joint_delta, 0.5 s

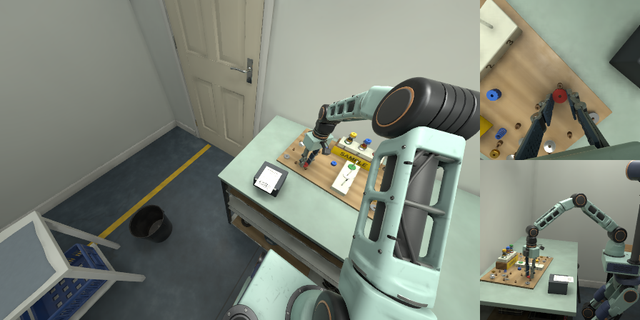R joints -15 50 10 81 -10 50 -28, 570 216 40, -1 0 -100, -83 56 1, 32. Torso joints 332. Base. Camera -19 181 672, 49 38 -78, 61 -80 0

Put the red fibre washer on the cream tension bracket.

R586405510579511517425495 B500500500
